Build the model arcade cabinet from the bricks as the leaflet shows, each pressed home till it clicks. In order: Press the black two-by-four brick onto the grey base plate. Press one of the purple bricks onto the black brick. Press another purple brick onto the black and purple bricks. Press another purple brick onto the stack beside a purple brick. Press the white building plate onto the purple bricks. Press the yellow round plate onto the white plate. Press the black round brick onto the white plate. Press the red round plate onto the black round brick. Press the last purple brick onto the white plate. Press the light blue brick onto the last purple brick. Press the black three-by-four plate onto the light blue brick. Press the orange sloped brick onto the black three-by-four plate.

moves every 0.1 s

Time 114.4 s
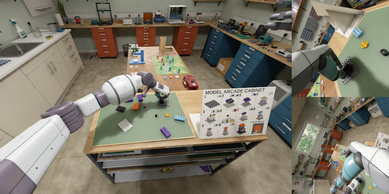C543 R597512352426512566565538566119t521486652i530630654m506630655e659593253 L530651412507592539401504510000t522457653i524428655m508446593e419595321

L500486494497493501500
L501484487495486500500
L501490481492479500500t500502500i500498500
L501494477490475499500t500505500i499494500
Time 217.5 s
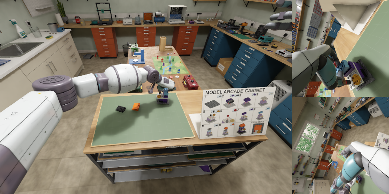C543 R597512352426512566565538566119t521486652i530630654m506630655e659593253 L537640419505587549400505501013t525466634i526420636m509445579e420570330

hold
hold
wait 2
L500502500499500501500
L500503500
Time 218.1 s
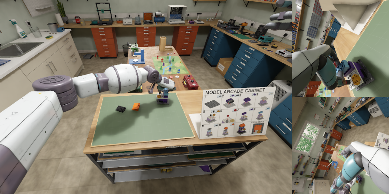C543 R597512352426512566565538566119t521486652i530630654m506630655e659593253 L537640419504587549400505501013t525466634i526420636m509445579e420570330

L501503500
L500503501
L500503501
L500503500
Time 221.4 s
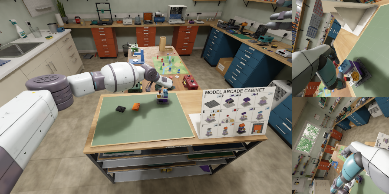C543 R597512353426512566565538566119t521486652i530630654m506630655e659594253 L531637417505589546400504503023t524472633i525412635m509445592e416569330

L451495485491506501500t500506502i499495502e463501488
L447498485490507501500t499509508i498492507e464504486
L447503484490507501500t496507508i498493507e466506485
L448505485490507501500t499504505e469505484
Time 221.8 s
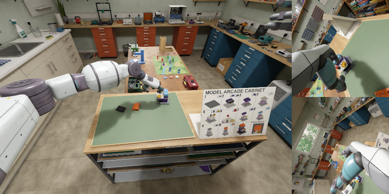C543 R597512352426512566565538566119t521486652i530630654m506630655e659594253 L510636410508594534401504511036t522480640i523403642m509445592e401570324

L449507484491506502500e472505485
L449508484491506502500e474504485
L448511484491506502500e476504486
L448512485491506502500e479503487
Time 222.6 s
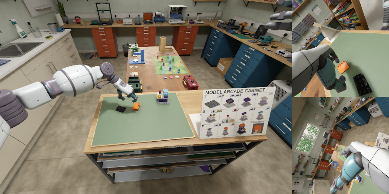C543 R597512352426512566565538566119t521486652i530630654m506630655e659594253 L467645395506599510404503529036t523481641i523403642m509445592e380572311

L460518487492505504500e494503494
L467518490493504503500e497504496
L478514494495503502500
L488513496497502502500
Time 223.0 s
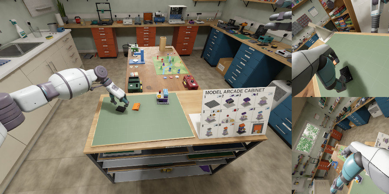C543 R597512353426512566565538566119t521486652i530630654m506630655e659594253 L454652391503600502406503534036t523481641i523403642m509445592e378574309

L495509498
L497506499499501501500
L498504499
hold
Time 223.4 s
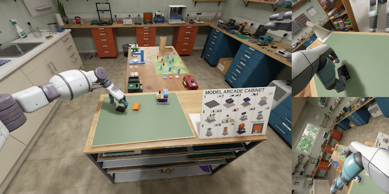C543 R597512353426512566565538566119t521486652i530630654m506630655e659594253 L453654391502600500406502535036t523481641i523403642m509445592e379575309

hold
L500500500
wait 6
L500507500
L500514500
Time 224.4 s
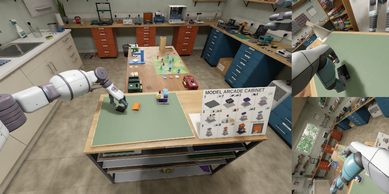C543 R597512353426512566565538566119t521486652i530630654m506630655e659594253 L453655391502600501406502535036t523481641i523403642m509445592e379575309

L500518500
L500515501
L500511501
L500507500t501497496i501502497
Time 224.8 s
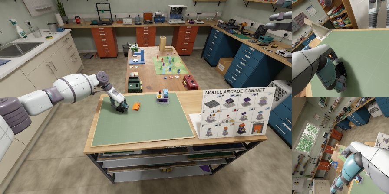C543 R597512353426512566565538566119t521486652i530630654m506630655e659594253 L453662391502600500406502535036t523481641i523403642m509445592e381579309

Lt502494493i502505493
L500501500
L500501500t500498499i500501500
Lt499493501i501510500m500500499
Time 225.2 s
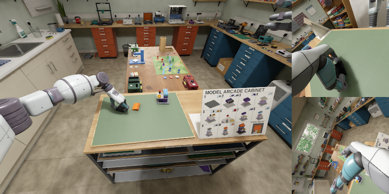C543 R597512353426512566565538566119t521486652i530630654m506630655e659594253 L453662391502600501406502535033t525477635i524403637m509445592e381579309

L500499500t499485499i502519497m500501496
L500498500t501478496i504525493
Lt501477494m500500496
Lt502476493m500500496
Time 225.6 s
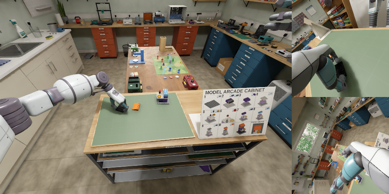C543 R597512353426512566565538566119t521486652i530630654m506630655e659594253 L453662391502600501406502535033t524479638i524406639m509446589e381579309

Li503522492m500500496
Lm500500496
L500499500e499496502
L501492500t501476492m500500496
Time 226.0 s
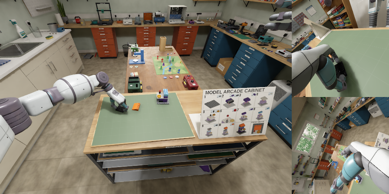C543 R597512353426512566565538566119t521486652i530630654m506630655e659594253 L453662391502600501406502535033t524479638i525406639m509446584e381579309

L504484501500497500500
L516478505500488500500
L528477508500479500500m500499498
L537478511500474500500e496488501
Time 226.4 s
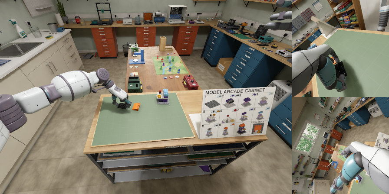C543 R597512352426512566565538566119t521486652i530630654m506630655e659593253 L458655392502600501403501524033t524479638i525406639m509446580e379575309

L541479512500472499500e499486504
L543481513500472499500e503485507
L544483513500472499500e506484510
L544485513501473499500e510481513
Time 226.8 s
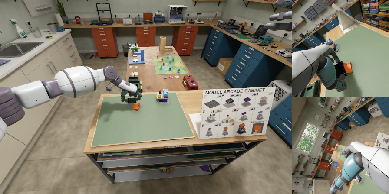C543 R597512353426512566565538566119t521486652i530630654m506630655e659594253 L477645398501600500402501478033t524479638i525406639m509445579e380568312

L543485513501473500500
L543485513501473500500
L543488512501474499500e522492515
L544489512501474499500e525513512
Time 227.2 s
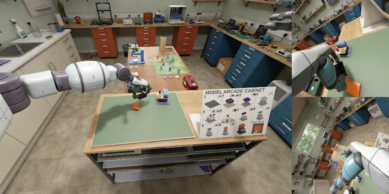C543 R597512353426512566565538566119t521486652i530630654m506630655e659594253 L495639404501600501418501442033t524479638i525406639m509445579e388561319

L544489514501473500500e531518514
L545489515501472500500
L546489515502471501500
L546492513502471501500
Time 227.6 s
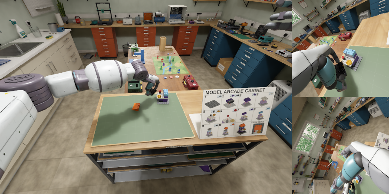C543 R597512352426512567565538566119t521486652i530630654m506630655e659593253 L514634410501600501448501415033t524479638i525406639m509445579e404565326

L546494513501472501500
L542497513501473501500e556503516
L538499512502474501500e556501513
L528504508502480501500
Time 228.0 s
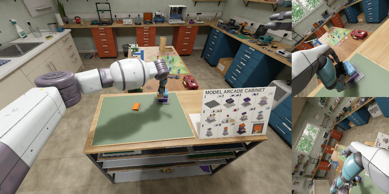C543 R597512352426512567565538566119t521486652i530630654m506630655e659593253 L531633416500600502485502401033t524479638i525406639m509445579e426567332

L517507504501487501500
L507508502501493501500
L503505502501497500500
L502503501501498500500
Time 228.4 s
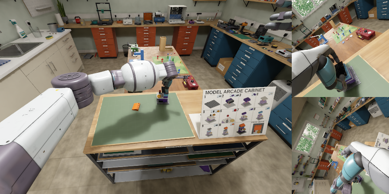C543 R597512352426512566565538566119t521486652i530630654m506630655e659593253 L536635417500600502498502400033t524479638i525406639m509445579e435569333

hold
L501502500
hold
hold
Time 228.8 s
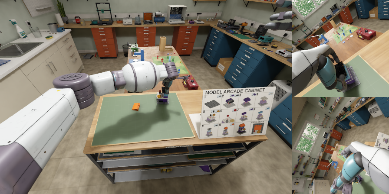C543 R597512352426512566565538566119t521486652i530630654m506630655e659593253 L537636417499600503499503400033t524479638i525406639m509445579e435570333

hold
hold
hold
L499503500499499499500
L498506500498499499500
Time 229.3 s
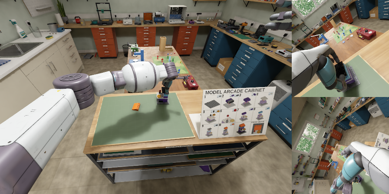C543 R597512352426512566565538566119t521486652i530630654m506630655e659593253 L536637417500600502500502400033t524479638i525406639m509445579e435570333

L499506500
L500503500
L500503500
L500504500
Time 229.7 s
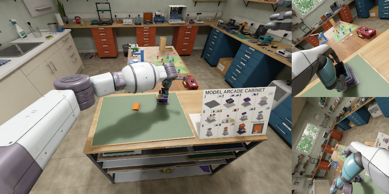C543 R597512352426512566565538566119t521486652i530630654m506630655e659593253 L536639417500600501500501400033t524479638i525406639m509445579e436571333

L500505500
L500506500
L500509500501500500500
L500512500
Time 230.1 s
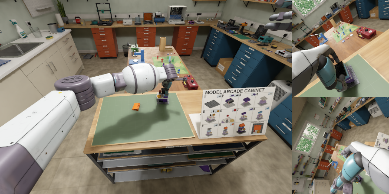C543 R597512353426512566565538566119t521486652i530630654m506630655e659594254 L536639418500600502500502400033t524478638i525405639m509445579e436572333

L500514500501500500500
L500516501501500500500e500504499
L500518501501500501500
L499519501501500501500
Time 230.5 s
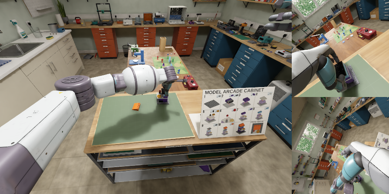C543 R597512353426512566565538566119t521486652i530630654m506630655e659594254 L537640418501600504500504400033t524479636i524405639m509445579e436572334

L499519501
hold
hold
hold
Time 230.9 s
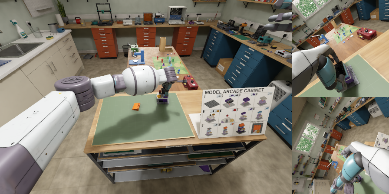C543 R597512353426512566565538566119t521486652i530630654m506630655e659594254 L537640418501600506500506400034t524478636i524404638m509445579e436573334

L499509501t501483497i502518495
L499501501499500500500t500494499i500507499
L499496501t500501501i500500501
L499492500t499501502i500499502
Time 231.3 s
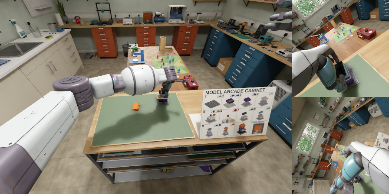C543 R597512352426512566565538566119t521486652i530630654m506630655e659593252 L536639416501600505500505400034t524478637i524404639m509445579e434572332

L499489500t497501502i500498503
L500489499t499501503i499498503
L501492499t499504507i498497506m500501506
L501494500m500500507
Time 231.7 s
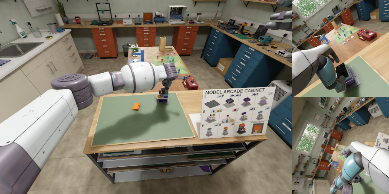C543 R597512352426512566565538566119t521486652i530630654m506630655e659593253 L536635417501600505500505400039t522482642i522400645m509446582e434570333

L500492500t500502504i499499503m500500507e499492502
L500490500m500500507
L500492500i500501500m499500506
L500498499t500501500m499500505
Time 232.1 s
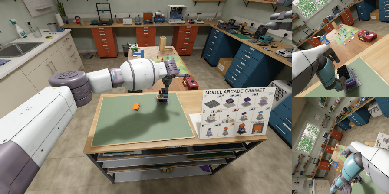C543 R597512352426512566565538566119t521486652i530630654m506630655e659593253 L536631417501600505500505400039t522482645i522400646m509446590e433567334

Lt500501500
hold
hold
hold
hold
